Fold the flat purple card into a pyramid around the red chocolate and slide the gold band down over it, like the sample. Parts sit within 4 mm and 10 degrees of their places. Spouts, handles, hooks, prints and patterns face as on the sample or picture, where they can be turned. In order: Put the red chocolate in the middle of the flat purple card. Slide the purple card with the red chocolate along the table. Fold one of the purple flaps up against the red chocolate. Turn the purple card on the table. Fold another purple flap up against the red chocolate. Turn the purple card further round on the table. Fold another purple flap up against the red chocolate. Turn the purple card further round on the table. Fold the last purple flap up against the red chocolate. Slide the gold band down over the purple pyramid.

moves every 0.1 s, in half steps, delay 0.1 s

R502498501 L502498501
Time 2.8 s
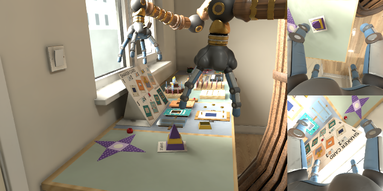C514 R492528562495596473403502526196t500390679i609500679m500609679r391500679e581489634 L551555439489599508587506549195t500610679i610500679m500390679r390500679e651485384

B500502495
B501507483
B502513466
B503518451
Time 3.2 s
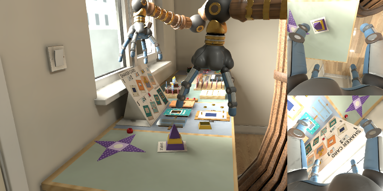C514 R493528566494596474404502529196t500390679i609500679m500609679r391500679e583488635 L548555441489599508589506546195t500610679i610500679m500390679r390500679e648485383

B504522441
B505525435
B505525434
B504523438
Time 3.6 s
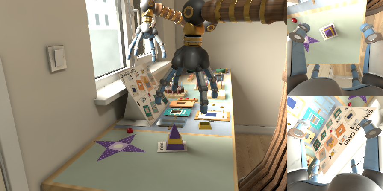C514 R502528587489596475411502546196t500390679i609500679m500609679r391500679e602488638 L533555454491599510596506529195t500610679i610500679m500390679r390500679e623485379

B503520448
B502515461
B502508476
hold
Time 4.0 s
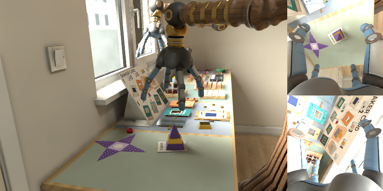C514 R512528601486596477419502559196t500390679i609500679m500609679r391500679e620489638 L523555465492599511599506515195t500610679i610500679m500390679r390500679e599485379

hold
hold
hold
hold
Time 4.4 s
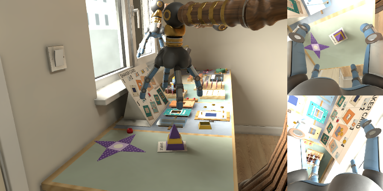C514 R512528603485596477419502559196t500390679i609500679m500609679r391500679e621489638 L523555467492599511599506514195t500610679i610500679m500390679r390500679e596485380

hold
hold
hold
hold
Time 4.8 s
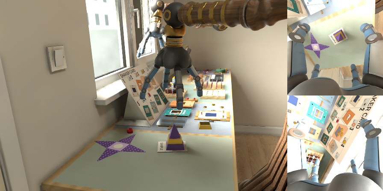C514 R512528603486596477419502559196t500390679i609500679m500609679r391500679e621489638 L523555467492599511599506514195t500610679i610500679m500390679r390500679e596485380

hold
Rt500514506i493501503m500493503r507500503
Rt500552513i478502508m500478508r522501508
Rt500589505i440504511m499440511r560503511
Rt500609480i433504508m499433508r567503508
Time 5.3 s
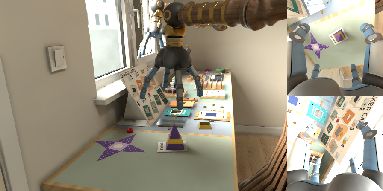C514 R512528603486596477419502559150t500425690i595501685m500595685r405501685e621489638 L523555467492599511599506514195t500610679i610500679m500390679r390500679e596485380

Rt500581471i447503502m499447502r553502502
Rt500542478i475501499m500474499r526501499
Ri493501499m500493499r507501499
Rt500504497i497500498m500498498r502500498
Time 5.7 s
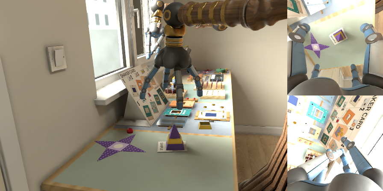C514 R512528603486596477419502559000t500523665i536505690m499535690r465503690e621489638 L523555467492599511599506514195t500610679i610500679m500390679r390500679e596485380

Rt500494504i493498486m500492487r508499487
Rt500488508i493496465m501494464r506497464
Rt500481512i502496453m501502451r497497451
Rt500485510i509497462m501503455r492498462
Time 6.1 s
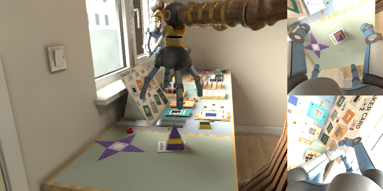C514 R512528603486596477419502559000t500523664i523502665m499533672r477501664e621489638 L523555467492599511599506514195t500610679i610500679m500390679r390500679e596485380

Rt500488508i510499478m501500474r491499482
Rt500492504i505499491m500505495r494500496
Rt500494503i503500496m500503496r496500496
Rm500501496r498500495 Lt500498500i498500500m500502500r502500500
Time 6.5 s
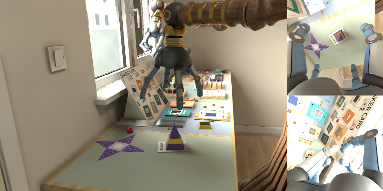C514 R512528603486596477419502559012t500503677i533500634m500534636r467500637e621489638 L523555467492599511599506514195t500610679i610500679m500390679r390500679e596485380

R502498496500498500500i501500499 L499498502499502502500t500493500i493500500m500507500r507500500
R502496492499496502500 L496498505501504503500t500488500i488500500m500512500r512500500
R500488478499486506500 L484498515500510509500t500489500i489500500m500511500r511500500
R497482461499476511500 L472498526498518514500t500492500i489500500m500511500r511500500
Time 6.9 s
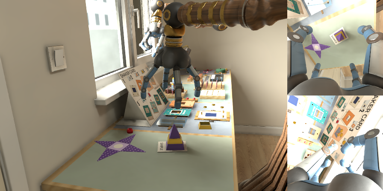C514 R512528601485596476418501557014t500500678i534500632m500534632r466500632e621488638 L521555467491599512599508512180t500600679i600500679m500400679r400500679e596484380

R492474438499464515500 L456498541496528522500t500495500i489500500m500511500r511500500
R489468421499452520500e475488501 L440498551496538531500t500495500i489500500m500511500r511500500
R488464410500444524500e472484502 L432498558494542535500t500494500i489500500m500511500r511500500
R489464408499442526500e472486498 L431498560492544536500t500493500i489500500m500511500r511500500
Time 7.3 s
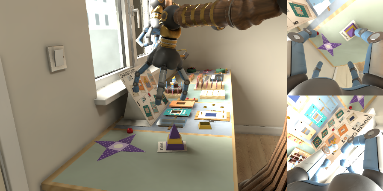C514 R510522587481594471405490529014t500500678i534500632m500534632r466500632e618487638 L510555477476596512596526488158t500591679i586500679m500414679r414500679e588483382

R489466408498442528500e473488496 L431498560488544534500t500492500i489500500m500511500r511500500
R489470413499444530500 L432498558485544531500t500491500i488500500m500512500r512500500
R490472415501444531500 L436496556482544518500t500491500i488500500m500512500r512500500
R490476420502446532500 L438496550481544502500t500491500i488500500m500512500r512500500e392446546
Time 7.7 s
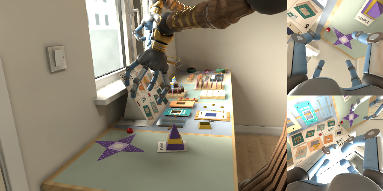C514 R506515566476590462406469487014t500500678i534500632m500534632r466500632e613485637 L494555490460590514579542455133t500581679i572500679m500428679r428500679e573479388

R489480421501446534500 L443496546478542485500t500491500i488500500m500512500r512500500
R491482427501446534500 L450496540477538474500t500491500i488500500m500512500r512500500
R493486435503450535500e484492497 L456494537478536467500t500489500i488500500m500512500r512500500
R494488444503452535500e487492500 L462492533481536465500t500488500i487500500m500513500r513500500
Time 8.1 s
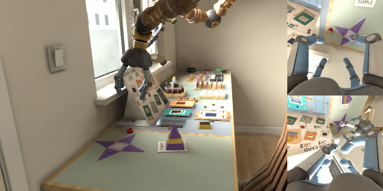C514 R503511549472584454429450450014t500500678i534500632m500534632r466500632e607483635 L482555499476597508565522427107t500569679i558500679m500442679r442500679e549466400

R497490456503460530500e492496498 L472492526486530469500t500488500i487500500m500513500r513500500
R499494469502470523500e496498498 L482494520489522477500t500487500i487500500m500513500r513500500
R502496481499482515500e498500499 L490496511493514486500t500487500i487500500m500513500r513500500
R503498490498492508500 L497496505496506494500t500487500i494500500m500506500r506500500
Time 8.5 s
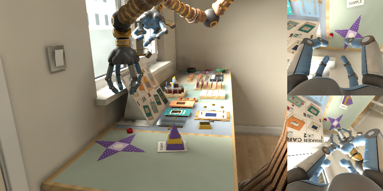C514 R502509540469580448457440433014t500500678i534500632m500534632r466500632e605482635 L476554504498600501550502414075t500553679i542500679m500458679r458500679e533456417

L500498500499502497500t500487500i495500500m500505500r505500500
R503498499 Lt500496499i496500499m500504499r504500499
R502498501500500500500 Lt500491496i482500493m500518493r518500493
Lt500496500i499500500m500501500r501500500
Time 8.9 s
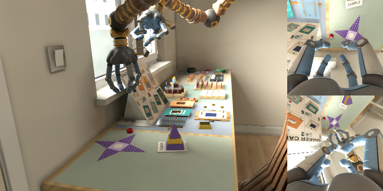C514 R502509539468579447460438432014t500500678i534500632m500534632r466500632e606482635 L476554504501600500549500413055t500540679i534500679m500465679r465500679e532455420

Lt500492498i491500496m500509496r509500496
Lt500503502i508500503m500492503r492500503
R504498502 L504496500t500500501m500494502
R506496501
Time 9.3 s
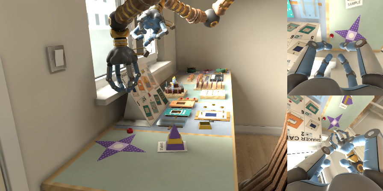C514 R502509539469579447460438432014t500500678i534500632m500534632r466500632e606482635 L476554504500600500549500413046t500536678i530500677m500470677r470500677e532455420

L504496500
L504498500
hold
hold
R502502501 L502500501
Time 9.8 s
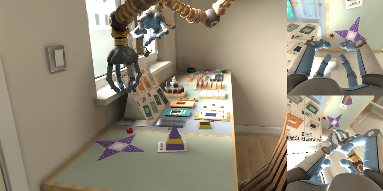C514 R502509539469579447460438432014t500500678i534500632m500534632r466500632e606482635 L476554504500600500549500413049t500535679i535500679m500466679r465500679e532455420

R502510501e496508498 L502510501e498512508
R504524500e496524500 L503524499e497526505
R504538500e496538498 L503538499e497540505
R502548501e497544496 L502548501e500548509
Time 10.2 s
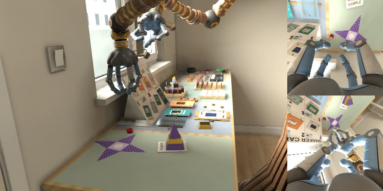C514 R502512539469579447460438432014t500500678i534500632m500534632r466500632e606485635 L476557504500600500549500413049t500535679i535500679m500466679r465500679e532458420

R502550501e498544495 L502550501e499548511
R503544499e497542496 L503542499e498544508
R503540499e496540498 L503538499e499542506
R504538500e494538499 L504536502e499542506
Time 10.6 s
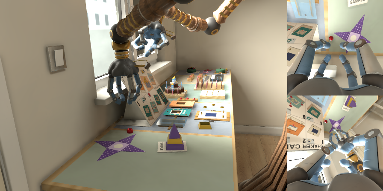C514 R502523539469579447460438432014t500500678i534500632m500534632r466500632e607495635 L476568504501600500549500413049t500535679i535500679m500466679r465500679e532468421

R504540500e496540500 L504540502e498544508
R502540501e494540499 L502540501e498542508
R502538501e494540499 L503538499e497542505
R502532501e491536500 L502530501e496538503
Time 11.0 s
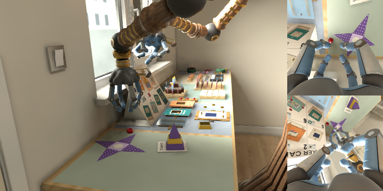C514 R502532539469579447460438432014t500500678i534500632m500534632r466500632e606504635 L476577504500600500549500413049t500535679i535500679m500466679r465500679e532477421

R503518499e491524500 L502518501e496528503
hold
hold
hold
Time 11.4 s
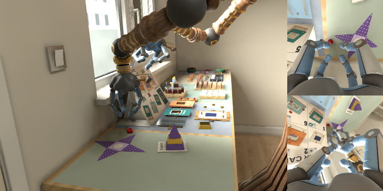C514 R502536539469579447460438432014t500500678i534500632m500534632r466500632e606509635 L476582504500600500549500413049t500535679i535500679m500466679r465500679e532482420

L503500499
hold
R502500501 L502502501500502500500
L503506504499504502500
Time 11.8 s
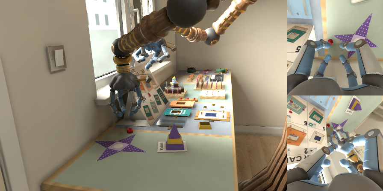C514 R502536539469579447460438432014t500500678i534500632m500534632r466500632e606509635 L476582504500600500549500413049t500535679i535500679m500466679r465500679e532482420

L503516508499508502500
L503530517500516500500
L503544521500520500500
L504552524500522500500
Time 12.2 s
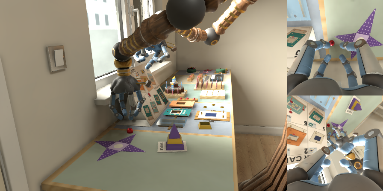C514 R502536539469579447460438432014t500500678i534500632m500534632r466500632e606509635 L476587506500600500541500409049t500535679i535500679m500466679r465500679e532484423

L503552521502520501500e498518541
L503548512501512503500
L503536504
L502520501
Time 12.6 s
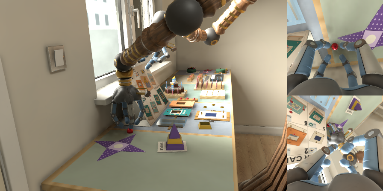C514 R502536539469579447460438432014t500500678i534500632m500534632r466500632e606509635 L477598510500600500530500405049t500535679i535500679m500466679r465500679e532488430

L500506500
hold
hold
L504500500
L504502500
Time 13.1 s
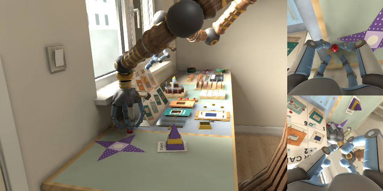C514 R502536539469579447460438432014t500500678i534500632m500534632r466500632e606509635 L476600510500600500530500405049t500535679i535500679m500466679r465500679e533489431

L502506501
L502508501
L503508499
L503508499
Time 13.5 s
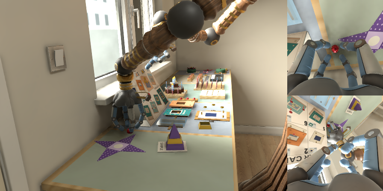C514 R502536539469579447460438432014t500500678i534500632m500534632r466500632e606509635 L476602510500600500530500405049t500535679i535500679m500466679r465500679e533490432

L503508499
L503508499
L501508498
L500508500
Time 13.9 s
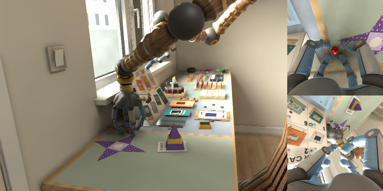C514 R502536539469579447460438432014t500500678i534500632m500534632r466500632e606509635 L477604510500600500530500405049t500535679i535500679m500466679r465500679e533491433

L502508501
L503508499
L503498499
Lt500501501
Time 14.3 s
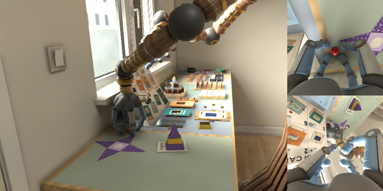C514 R502536539469579447460438432014t500500678i534500632m500534632r466500632e606509635 L476605510500600500530500405049t500534678i535500679m500466679r465500679e534492434

hold
hold
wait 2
L502498501500502500500t500496500i496500500m500503500r504500500
L502498501501502498500t500491500i491500500m500509500r509500500
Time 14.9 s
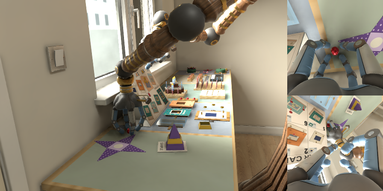C514 R502536539469579447460438432014t500500678i534500632m500534632r466500632e606509635 L476605510500600500530500405049t500534679i535500679m500466679r465500679e534492433

Lt500488500i488500500m500512500r512500500
Lt500488500i488500500m500512500r512500500
Lt500499499i497500499m500502499r503500499
Lt500496498i494500497m500506497r506500497
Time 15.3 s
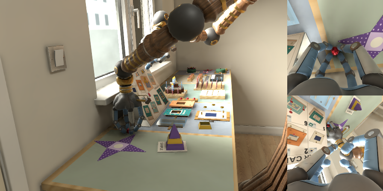C514 R502536539469579447460438432014t500500678i534500632m500534632r466500632e606509635 L476605510501600500529500404026t500522680i523500680m500476680r477500680e534492433

L503498499t500495497i493500496m500508496r507500496
Lm500507497r506500497
Lt500496498
L501494498
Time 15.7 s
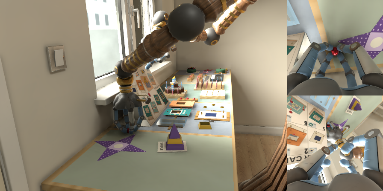C514 R502536539469579447460438432014t500500678i534500632m500534632r466500632e606509635 L477605510501600500529500404025t500522678i523500679m500477678r477500678e534492433

L500486496
L499470488
L494456480
L489446464500502500500
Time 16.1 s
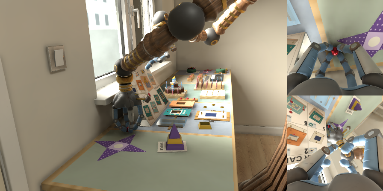C514 R502536539469579447460438432014t500500678i534500632m500534632r466500632e606509635 L476602509500600500529500404025t500522678i523500679m500477678r478500678e533491431

L484448446500504500500e497470456
L476462429e499472455
L472480420500502500500e506484459
L471500417500504500500e509496467
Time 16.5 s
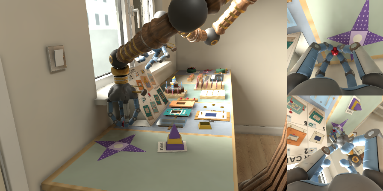C514 R502536539469579447460438432014t500500678i534500632m500534632r466500632e606509635 L472592498500600500527500404025t500522678i523500679m500477678r478500678e533485421

L472514420500504500500e509502477
L478520434e508506488
L485518453500502500500e505506498
L493512472
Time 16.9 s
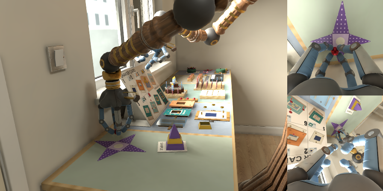C514 R502536539469579447460438432014t500500678i534500632m500534632r466500632e606509635 L466594481500600501525501403025t500522678i523500679m500477678r478500678e536485413

L497504488
L500500496
hold
hold
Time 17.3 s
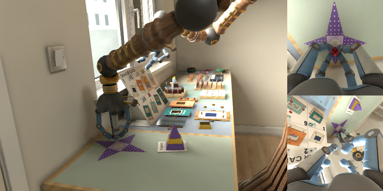C514 R502536539469579447460438432014t500500678i534500632m500534632r466500632e606509635 L464596477500600501524501403025t500522678i523500679m500477678r478500678e537485412

L504500500
L506504496
L510512494
L511520492
L511522492
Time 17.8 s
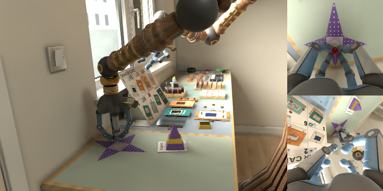C514 R502536539469579447460438432014t500500678i534500632m500534632r466500632e606509635 L465598476500600501524501403025t500522678i523500679m500477678r478500678e537486412

L509522495
L504518500
L502514501
L502508501
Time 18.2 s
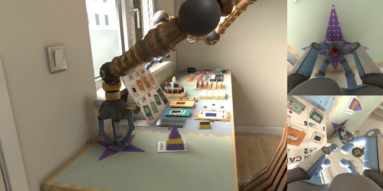C514 R502536539469579447460438432014t500500678i534500632m500534632r466500632e606509635 L466603475500600501524501403025t500522678i523500679m500477678r478500678e539489413

L502504501
hold
Lt500497499i495500498m500505498r504500499
L504498502t500499499i498500499m500502499r501500499
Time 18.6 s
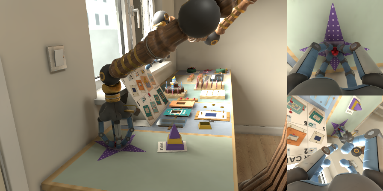C514 R502536539469579447460438432014t500500678i534500632m500534632r466500632e606509635 L466605475500600501524501403025t500522678i523500679m500477678r478500678e539490414

Lt500501500i501500500m500499500r499500500
Lt500501500
Lt500502500i502500500m500498500r498500500
Lt500502500i503500500m500497500r498500500
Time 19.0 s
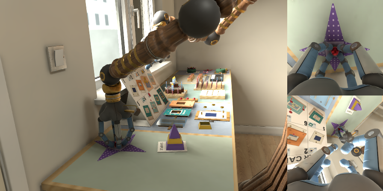C514 R502536539469579447460438432014t500500678i534500632m500534632r466500632e606509635 L466605475500600501524501403028t500523679i524500679m500476679r476500679e539490413

Lt500506500i506500500m500494500r494500500
Lt500506500m500495500
hold
hold
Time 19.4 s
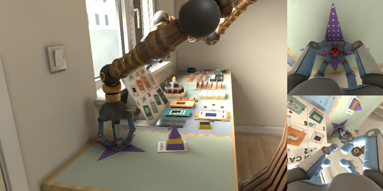C514 R502536539469579447460438432014t500500678i534500632m500534632r466500632e606509635 L466605475500600501524501403038t500529679i529500679m500471679r471500678e539490413

L503496499501498498500
L501488498510498494500r499500500
L500482496519500489500
L499484493525500485500
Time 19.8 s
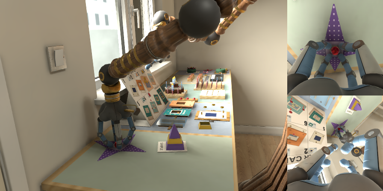C514 R502536539469579447460438432014t500500678i534500632m500534632r466500632e606509635 L466604475502600503525503403041t500530679i530500679m500470679r470500679e539490413

L499492493527500484500
L497498492529500485500e499512515
L498502495527500484500
L499504497519500489500
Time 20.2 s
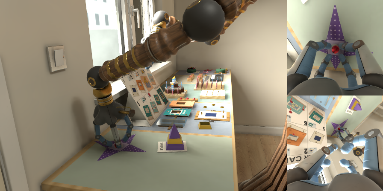C514 R502536539469579447460438432014t500500678i534500632m500534632r466500632e606509635 L466602474514596523526519405041t500530679i530500679m500470679r469500679e541492412

L503506499512500493500
L501504498
L503506499t500501501
Lt500502501
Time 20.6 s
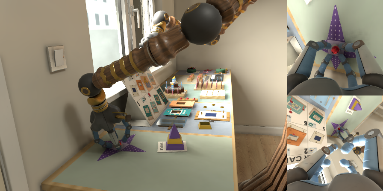C514 R502536539469579447460438432014t500500678i534500632m500534632r466500632e606509635 L465603474520592533528527408040t500529678i530500679m500470679r469500678e541494416

L504504502
Lt500504502
Lr499501501
Lt500504502
L503498504t500505502
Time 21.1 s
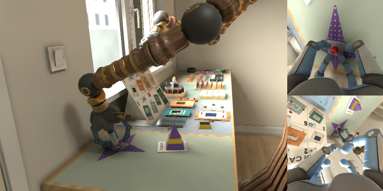C514 R502536539469579447460438432014t500500678i534500632m500534632r466500632e606509635 L465603473520592533528527408039t500529678i530500679m500470679r470499678e541494416

L503490508499500502500r499501501
L505482509491500505500t500505502
L505474507481500511500t500504501i503500500m500497500r497500500
L507474508477500516500t500507499i509500500m500491500r492500499
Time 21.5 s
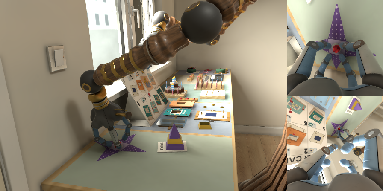C514 R502537539469579447460438432014t500500678i534500632m500534632r466500632e606509635 L465601475518594529527523407045t500534680i530500679m500469679r469500679e541493415

L507478508474500517500t500511499i514500500m500486500r487500499
L509486509473500516500t500514499i517500500m500483500r483500500e482472500
L505492507473500516500t500516499i518500500m500482500r482500500
L505502507479500512500t500516500i518500500m500482500r482500500
